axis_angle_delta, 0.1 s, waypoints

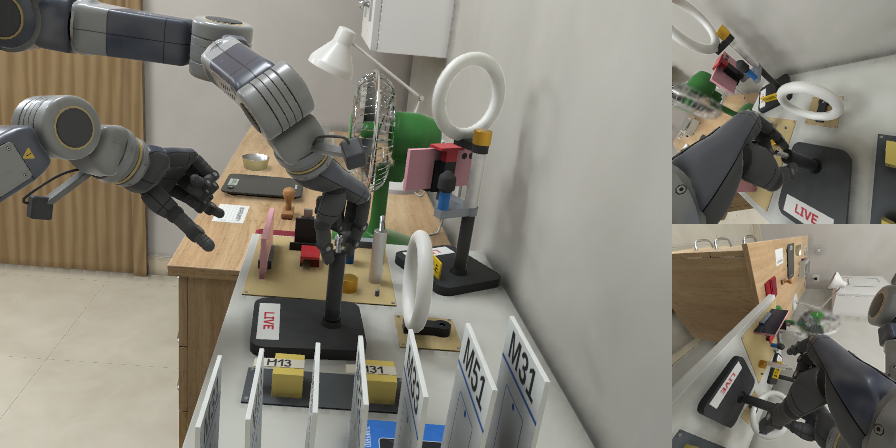R 449 61 149, 74 19 -64, -25 97 0, 72, tips 15 -12 123, 15 106 124, 6 44 74, -10 40 66, -21 39 60. L 614 102 124, -1 1 -100, -56 -83 0, 12, tips 16 -28 124, 16 -64 125, 7 -45 69, -10 -42 62, -21 -41 56. Camera 733 -659 453, -15 92 -35, 98 20 9

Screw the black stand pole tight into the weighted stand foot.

right position: 0.0 0.0 0.0; rotation: -0.24 0.95 -0.17 0.3; gripper: 7.1; thumb: 0.0 0.0 0.0; index: 0.0 0.0 0.0; middle: 0.0 0.0 0.0; ring: 0.0 0.0 0.0; little: 0.0 0.0 0.0
left position: 0.0 0.0 0.1; gripper: 0.0; thumb: -0.3 -1.8 -0.4; index: 0.2 1.8 -0.5; middle: 0.0 0.0 -0.1; ring: 0.0 0.0 -0.1; little: 0.0 0.0 0.0
